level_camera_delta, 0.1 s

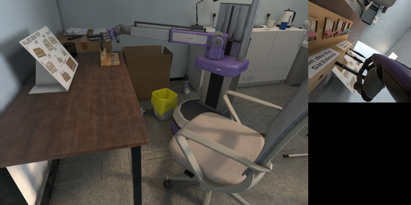R -396 335 1427, -88 21 -43, 43 -5 -90, 0, tips 18 38 103, 20 57 104, 7 32 73, -8 29 66, -17 31 59. Base. Camera 1229, 1 52 85, 100 -3 0

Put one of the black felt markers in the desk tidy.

R500503501501500499500t500503498i501496498m500500499r500500498l501500501 B500500500
